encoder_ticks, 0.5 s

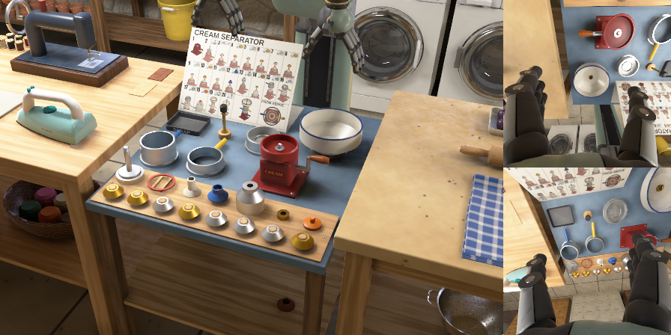R joints 143 28 -122 114 -69 40 80, 463 -145 393, 0 0 -100, 0 100 0, 126, tips 0 -75 145, 23 74 147, 0 74 147, -23 74 147. L joints 142 35 -131 107 -72 37 -118, 507 238 376, 0 0 -100, 0 -100 0, 126, tips 0 76 145, 23 -74 147, 0 -74 147, -23 -74 147. Torso joints 715. Base. Camera 1848 679 1010, -73 -37 -58, -45 89 -1
3674,2372,662,3344,1268,2503,2958,126,0,-75,145,23,74,147,0,74,147,-23,74,147,3660,2449,562,3262,1224,2464,708,126,0,76,145,23,-74,147,0,-74,147,-23,-74,147,715,0,0,2048

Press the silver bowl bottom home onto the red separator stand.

3674,2372,662,3344,1268,2503,2959,126,0,-75,145,23,74,147,0,74,147,-23,74,147,3660,2450,562,3263,1224,2464,709,126,0,76,145,23,-74,147,0,-74,147,-23,-74,147,715,7,-3,2050
